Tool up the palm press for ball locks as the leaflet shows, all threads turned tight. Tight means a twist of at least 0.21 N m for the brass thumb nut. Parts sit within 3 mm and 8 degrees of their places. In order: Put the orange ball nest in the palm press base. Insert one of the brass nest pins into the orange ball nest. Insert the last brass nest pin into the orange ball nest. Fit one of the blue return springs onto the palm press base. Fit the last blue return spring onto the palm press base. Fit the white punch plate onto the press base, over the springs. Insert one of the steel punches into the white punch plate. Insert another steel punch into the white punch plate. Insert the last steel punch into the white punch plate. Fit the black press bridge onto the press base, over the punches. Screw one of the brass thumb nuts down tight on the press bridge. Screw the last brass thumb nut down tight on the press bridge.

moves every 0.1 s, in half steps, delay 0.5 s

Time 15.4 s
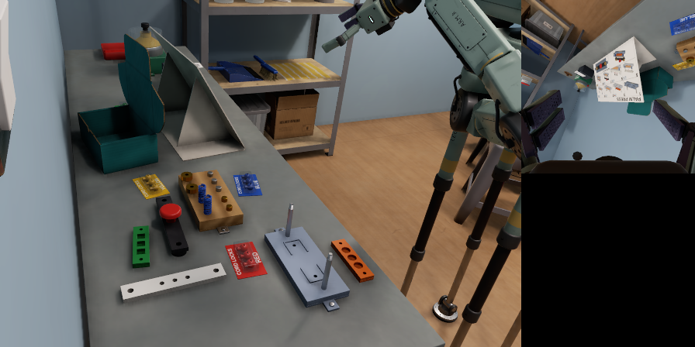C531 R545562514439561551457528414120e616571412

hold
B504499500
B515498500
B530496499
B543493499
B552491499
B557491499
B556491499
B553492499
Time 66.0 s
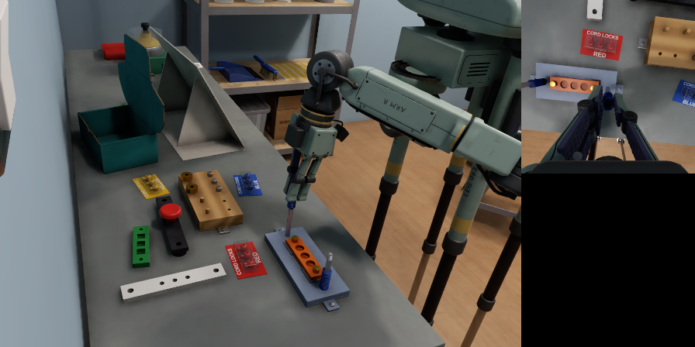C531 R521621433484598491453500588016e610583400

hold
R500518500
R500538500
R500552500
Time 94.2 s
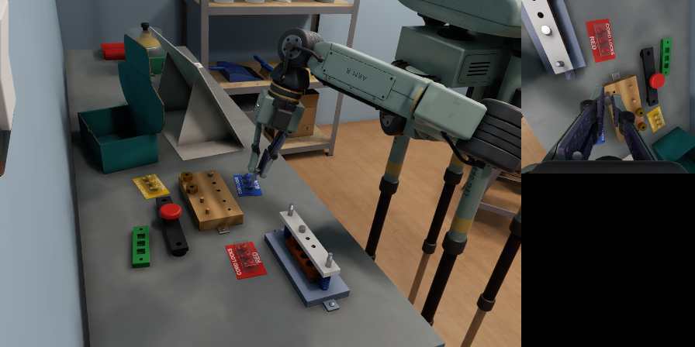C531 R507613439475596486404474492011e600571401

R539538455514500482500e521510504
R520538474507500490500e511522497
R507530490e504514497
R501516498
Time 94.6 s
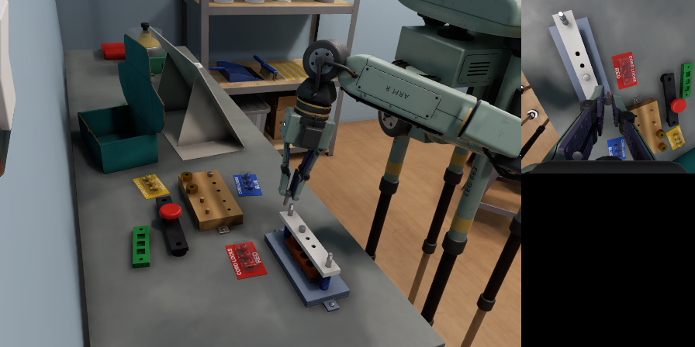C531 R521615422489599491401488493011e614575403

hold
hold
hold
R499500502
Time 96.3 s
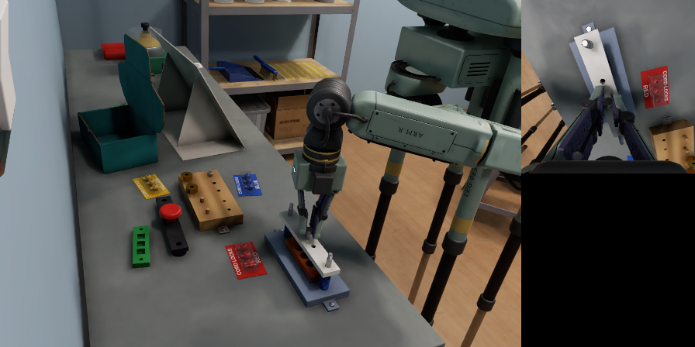C531 R528628414500600500400500493011e617580402

hold
R500502500
hold
hold
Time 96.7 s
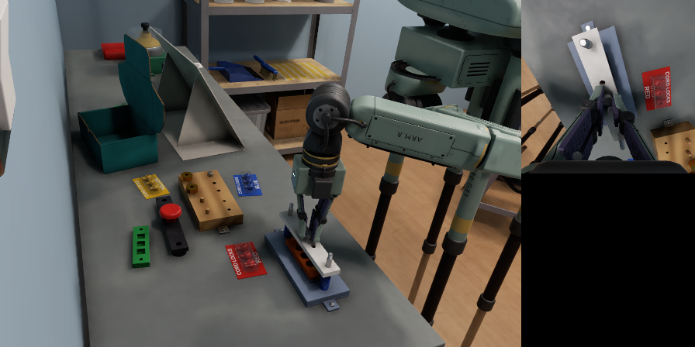C531 R528630414500600500400500493011e617581402

R500502500500500500510
R500502500500500500509
hold
hold
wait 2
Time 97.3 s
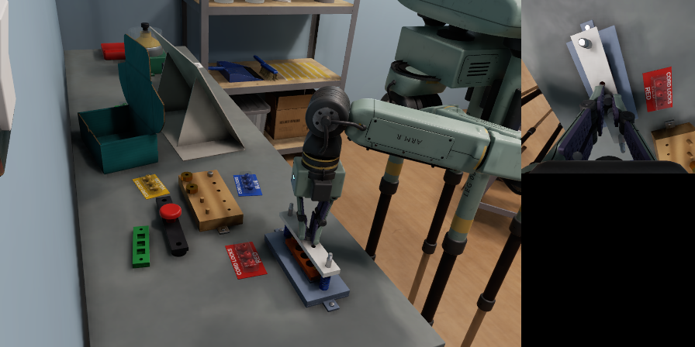C531 R528631414500600500400500493011e617582402

R500482500
R496464503
R484458510496500503500
R466464518493500505500
R445474532488500514500
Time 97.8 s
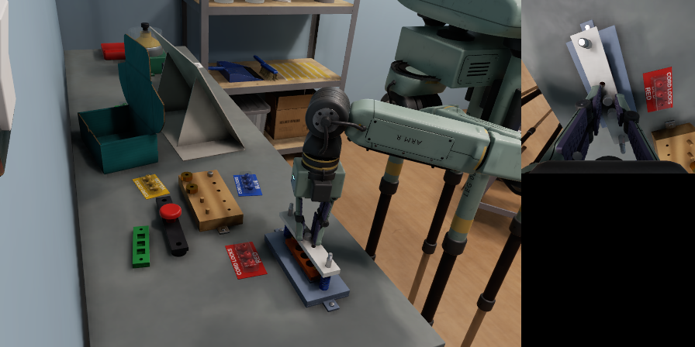C531 R528631414500600500400500493020e617582402

R427484546481500524500
R417492556481500528500
R416496562486502527500
R419498570494502520500
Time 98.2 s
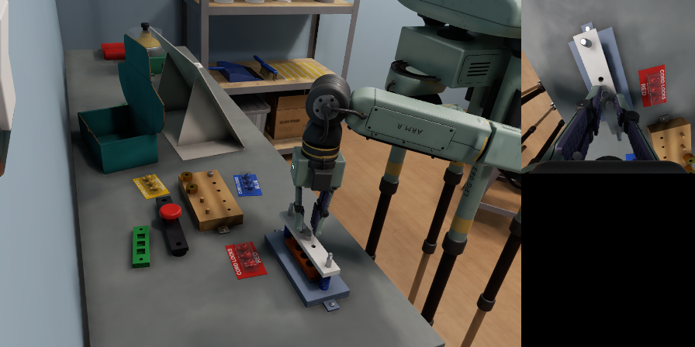C531 R526624415498600499400498493020e614577402

R421500579503502513500
R425500585507500508500
R429502589509500505500
R437504591509502505500
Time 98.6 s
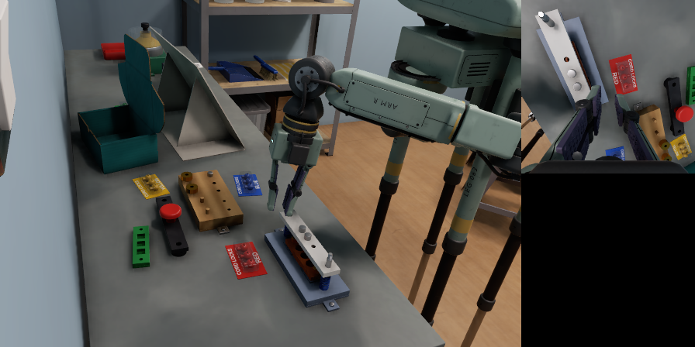C531 R510621426482597486402481495020e602573401

R444506595509502505500
R449512598510502498500
R456516599510502489500
R467524591509500478500
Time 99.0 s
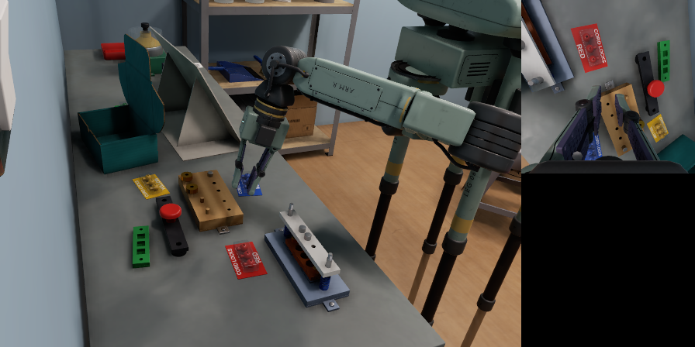C531 R493621444474596488404473495020e581569402

R475530584509500469500
R483538568507500470500
R489544553504500475500
R494540529502500488500
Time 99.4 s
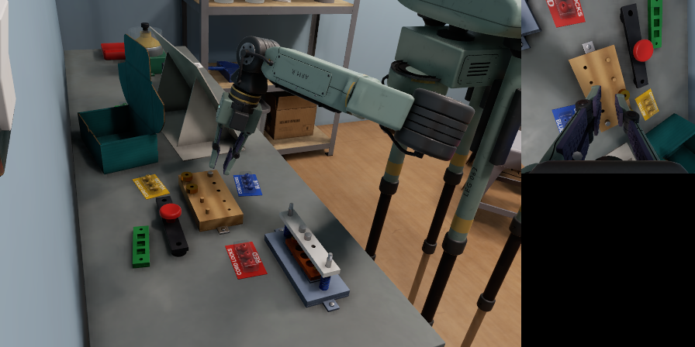C531 R481623465474596494404474495020e559568408

R498530512500502496500
R500516504
hold
hold
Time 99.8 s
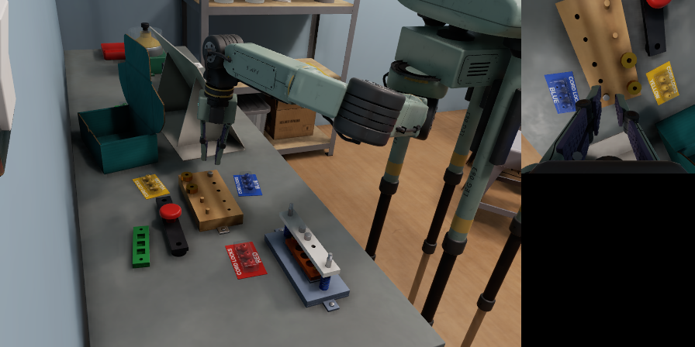C531 R475630482496600500400496493020e539571418

hold
hold
R499516497500498500500
R499530497
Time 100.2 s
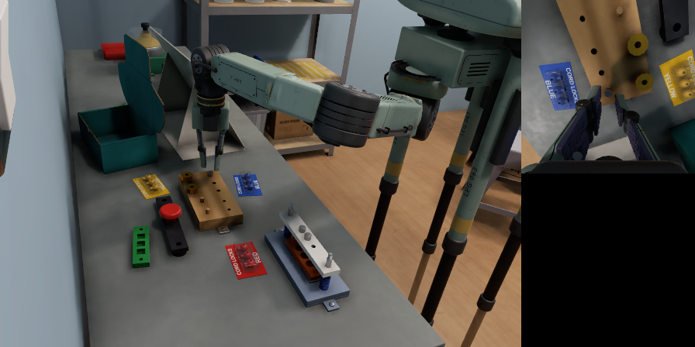C531 R475636485500600500400500494020e537573419

R498530499
R500522500
hold
hold
R500500500
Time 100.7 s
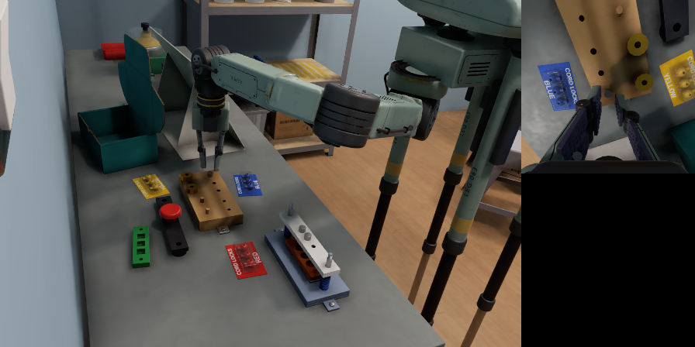C531 R475638484500600500400500493020e537574418

hold
R500500500500500500480
hold
hold
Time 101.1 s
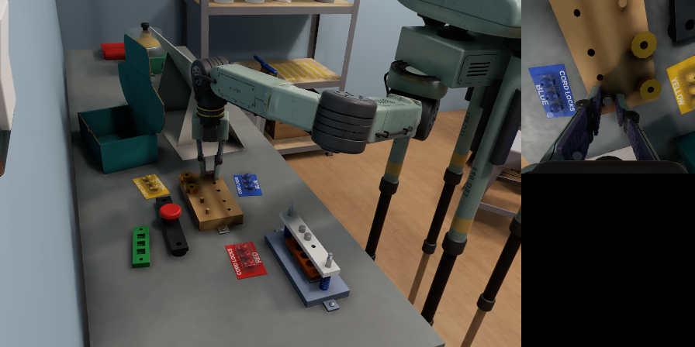C531 R475642484500600500400500493020e536575418

hold
hold
hold
hold
hold
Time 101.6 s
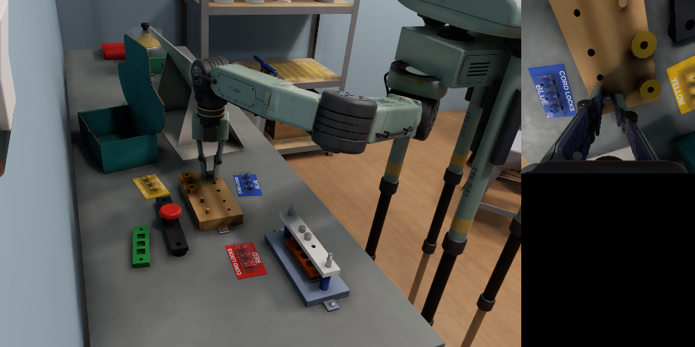C531 R475642484500600500400500493012e537575418

hold
hold
R500482500
R500462500
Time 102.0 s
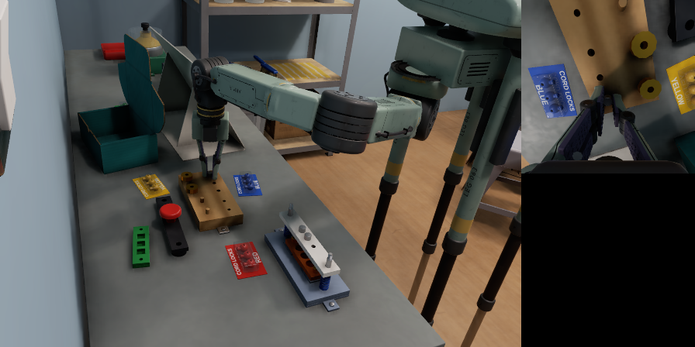C531 R475642484500600500400500493011e537575418

R502442496501500503500
R505432491501500507500
R516430477499500515500
R527438460496502525500
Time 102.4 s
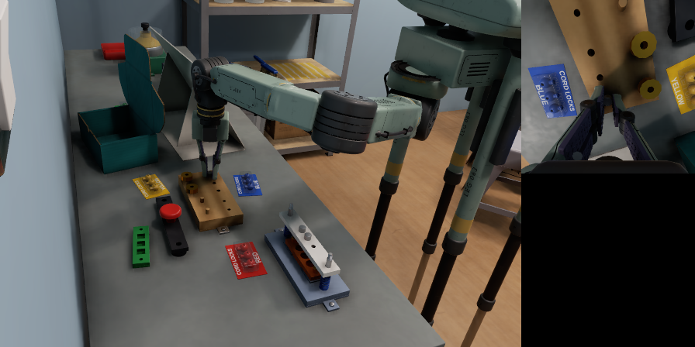C531 R475641484500600500400500493011e537575418

R539446441495502531500
R547456430492502532500
R554468422492502520500
R558478418491502504500
